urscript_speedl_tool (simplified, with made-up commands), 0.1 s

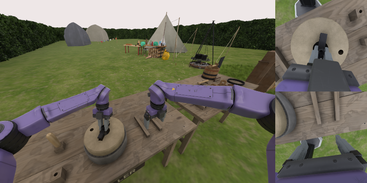R 94 419 342, 0 100 1, 89 0 47, 94. L -197 463 339, -4 95 -32, -99 0 12, 22. Base. Camera 614, 0 53 85, 100 0 0

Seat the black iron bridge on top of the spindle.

right: speedl(in_tool([0.000, 0.000, 0.000, 0.00, 0.00, 0.00]), a=5)
right: rq_move(0)
left: speedl(in_tool([-0.010, 0.001, 0.022, 0.00, 0.00, 0.00]), a=5)
left: rq_move(254)
set_base([0.000, 0.000, 0.00])
